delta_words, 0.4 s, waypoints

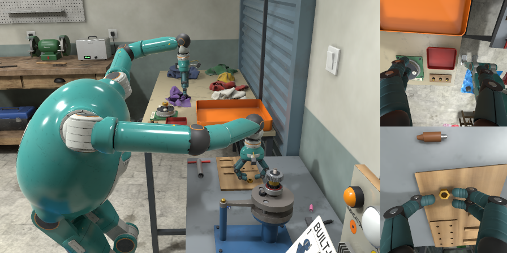R 220 701 1140, -1 100 0, -100 -1 4, 28, tips 0 -23 130, 12 22 130, -12 22 130. L -38 473 1639, 1 100 0, 1 0 -100, 126, tips 0 75 145, 12 -74 147, -12 -74 147. Base. Camera 726, -1 38 92, 100 2 0

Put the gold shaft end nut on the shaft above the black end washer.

R left 1 down 15 open 1t500499500i500500500m500500500 B500500500
